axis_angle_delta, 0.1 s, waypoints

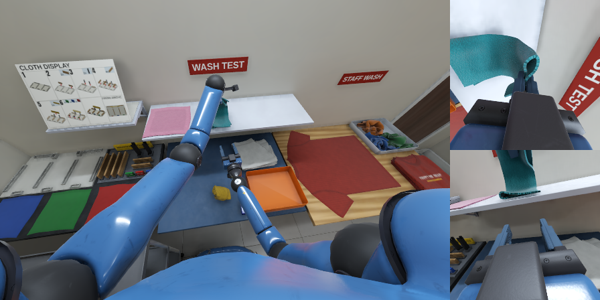R 627 -76 1112, 99 13 4, 13 -99 0, 62. L 828 -45 1289, 68 -6 -73, 73 -7 68, 7. Base. Head -6 52. Camera 106 -8 1761, 61 -7 -79, -11 -99 0

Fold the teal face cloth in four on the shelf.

right position: 0.0 0.0 0.1; rotation: -0.32 0.16 -0.93 0.5
left position: 1.2 0.0 -0.4; rotation: -0.04 -1.00 -0.02 0.4; gripper: 0.0
base: 0.0 -0.1 0.0
head: 0.1 0.1
